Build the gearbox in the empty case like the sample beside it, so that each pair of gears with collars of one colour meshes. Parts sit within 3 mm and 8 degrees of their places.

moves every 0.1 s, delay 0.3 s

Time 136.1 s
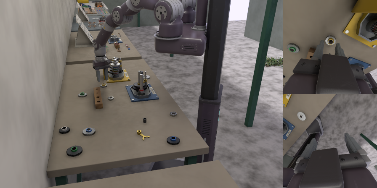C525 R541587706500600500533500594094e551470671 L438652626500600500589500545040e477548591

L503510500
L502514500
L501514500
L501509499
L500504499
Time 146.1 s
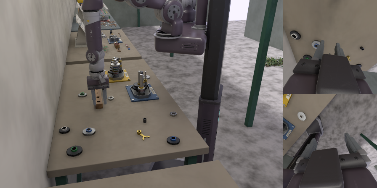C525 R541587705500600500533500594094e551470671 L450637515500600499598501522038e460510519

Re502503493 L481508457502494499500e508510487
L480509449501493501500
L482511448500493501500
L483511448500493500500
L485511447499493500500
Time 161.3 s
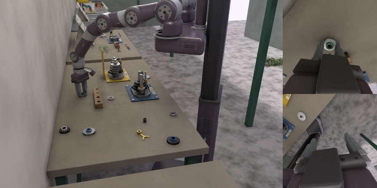C525 R541587706500600500533500594094e551469672 L412659593500600500554500584038e458554573

hold
hold
L502492500
L505484501500501500500
L515474504500504500500
L526467507500506500500
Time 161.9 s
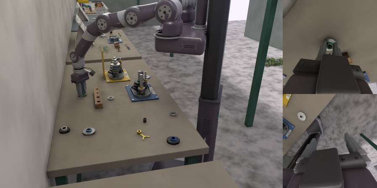C525 R541587706500600500533500594094e551469672 L412659593500600500554500584024e458554573

L536467509500508500500
L542470510500510499500
L546474509500510499500
L547477507500511499500
L547479504500511499500
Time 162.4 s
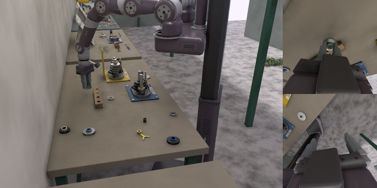C525 R541587706500600500533500594094e551469672 L421646596498600500561501579024e459532578

L548480502500511498500
L549481500500512499500
L550482497499512499500
L549482494499512499500
L549482492500512499500
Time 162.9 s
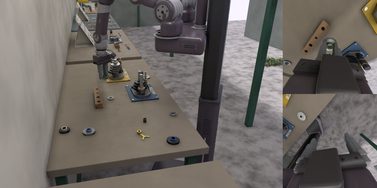C525 R541587706500600500533500594094e551469672 L446634600499600501576500565024e468512585

L545484490500511499500
L541485488500510499500
Re500500499 L542486486500510499500e524485501
L545487483500511500500e527486502
L543490481499510500500e523491504
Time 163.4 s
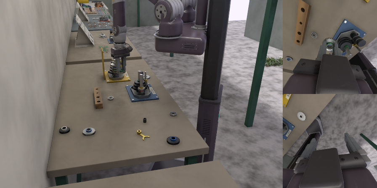C525 R541587706500600500533500594094e551469672 L472625598499600500588500547024e480498590

L538496481499509499500
Re500500501 L526499486500507499500e513501502
Re500500502 Le511500493
Re500500502 L502500498e511500486
Re500500502 Le512500483
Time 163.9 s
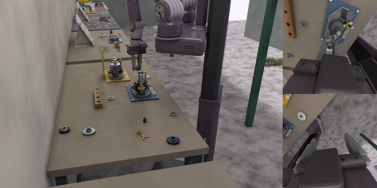C525 R541587705500600500533500594094e551470672 L495619590499600500595501530024e493493592

Re500499501 Le513500482
Re500500501 Le514501481
Re500499500 Le512502484
L500499498
hold
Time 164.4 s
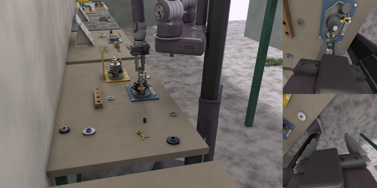C525 R541587706500600500533500594094e551469672 L497620589500600500596500527024e499493586

hold
hold
hold
L501499499
hold
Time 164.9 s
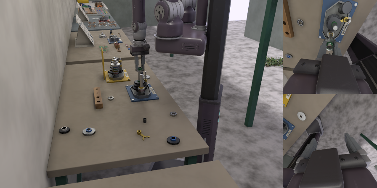C525 R541587706500600500533500594094e551469672 L497620589500600500596500527024e502493582

hold
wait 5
Le501501498
Re500501499 L502503498e504505496
Re500500500 L500499499e500500500
L499496499
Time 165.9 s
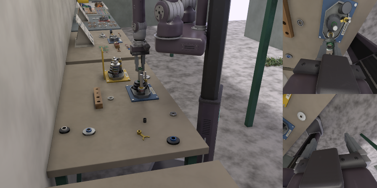C525 R541587706500600500533500594094e551469672 L497620589500600500596500527024e502493582

hold
hold
hold
hold
B499500501
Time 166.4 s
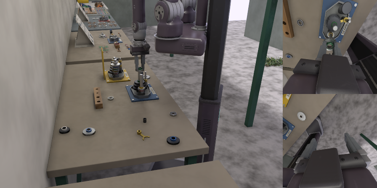C525 R541587706500600500533500594094e551469672 L497619589500600500596500527024e502493581

L498499499500501500500 B498498503
L496499499 B497496506
L494499501500502500500 B495495508
L493499502 B493494511
Re501500500 L492499501500503500500e490500504 B492492513
L490499500501504500500e488500505 B491491515
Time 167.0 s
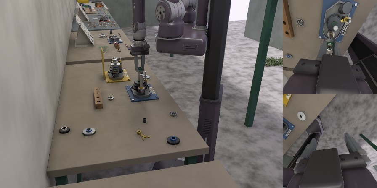C525 R540587706500600500532500595094e551469672 L497620588500600500596500527024e503493581

Re499499501 L489499502501503501500e488500504 B490490516
Re500500499 L488499502500503500500e488500503 B489489517
Re502501498 L488499502500504500500e489500502 B489489518
L488499502500504500500e490500502 B490490518
Re499499501 L488499501500503500500e489500502 B490490517
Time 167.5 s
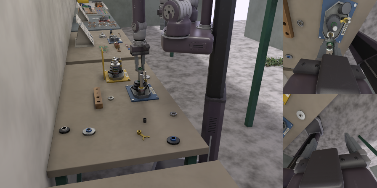C525 R540587708500600500527500596094e552469675 L497620589500600500596500527024e503493582

Re500500500 L488499501501503500500e489500502 B490490515
Re500501498 L490499501501503501500e491500502 B491491514
L492498501500502500500e494499500 B493493512
Re500500500 L493499500500502500500e494500501 B494494510
L495499500e496500501 B496496507
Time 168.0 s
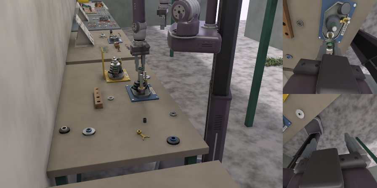C525 R539587710500600500520500598094e553469678 L497620589500600500596500526024e504493584

L497499500500501500500e498500501 B497497505
hold
hold
hold
hold
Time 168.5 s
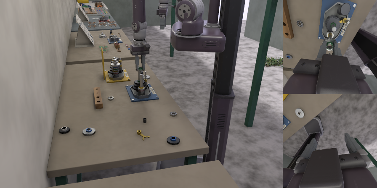C525 R539587710500600500518500598094e554469679 L497620590500600500596500527024e505493584

L503505495
L505511492
L504512494500501501500e496512501
L502510497e495510504
L501508499e495508503
